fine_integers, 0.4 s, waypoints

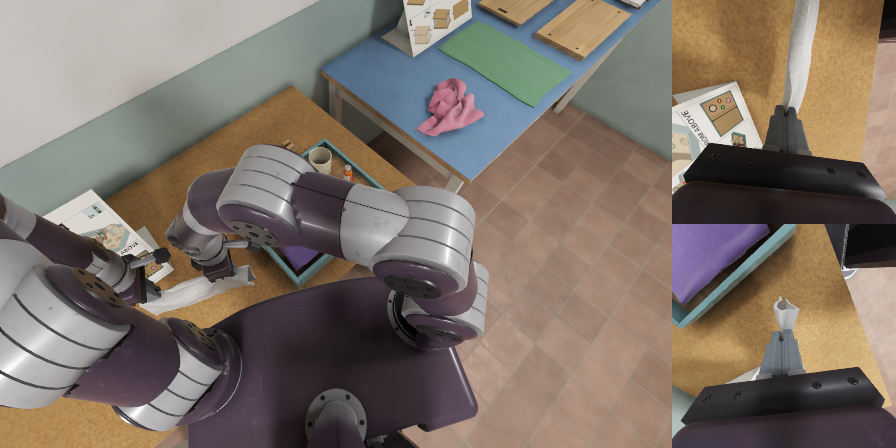R 283 173 177, 1 2 -100, -100 -8 -1, 4. L 271 350 177, 0 1 -100, -100 -7 0, 4. Base. Camera 1 -13 880, 43 -11 -90, -25 -97 0
28254,17297,17731,-22899,21230,86,428,27070,34957,17741,-22974,21320,82,442,0,0,0

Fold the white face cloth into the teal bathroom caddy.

30389,10402,19196,-19537,24494,-1,379,34389,27489,19374,-19585,24497,-52,222,0,6,1
